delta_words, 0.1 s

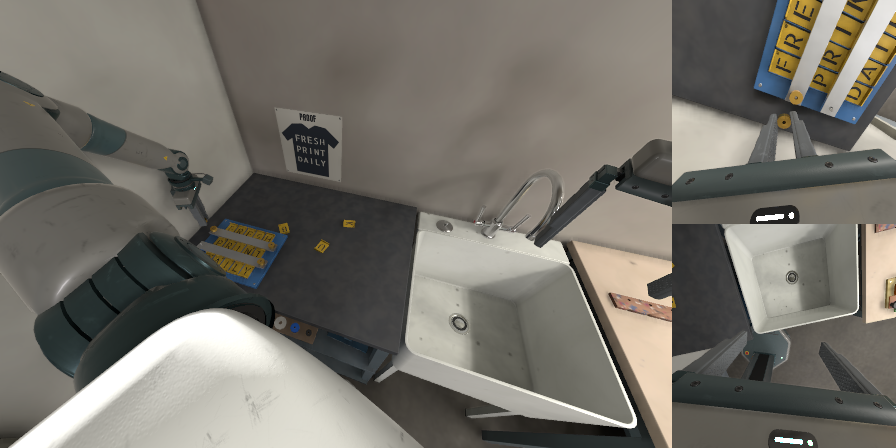R 392 288 182, 0 100 0, 78 0 -63, 128. L -510 634 586, -7 100 0, 18 1 -98, 22. Base. Head 39 48. Camera 704, 0 75 66, 100 0 0

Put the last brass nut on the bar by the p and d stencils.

R left 1 L right 6 up 3 near 49 ccw 19 close 10 B500500500
